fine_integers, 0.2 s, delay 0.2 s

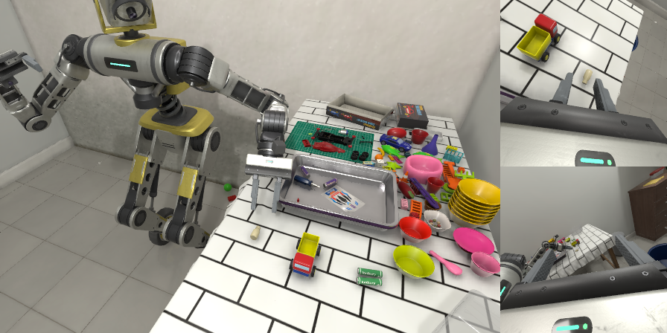R 366 -78 331, 29 95 -7, 92 -30 -24, 110. L 285 517 68, 68 13 -72, 24 -97 4, 39. Camera 759 681 552, -75 -31 -59, -38 92 -1
36563,-7831,33120,-15621,-8805,-12141,11000,28456,51696,6789,-28459,-3660,-11541,3856

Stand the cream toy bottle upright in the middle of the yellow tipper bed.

36564,-7833,33118,-15621,-8804,-12143,11000,28516,50785,4871,-29324,-24,-11280,3856
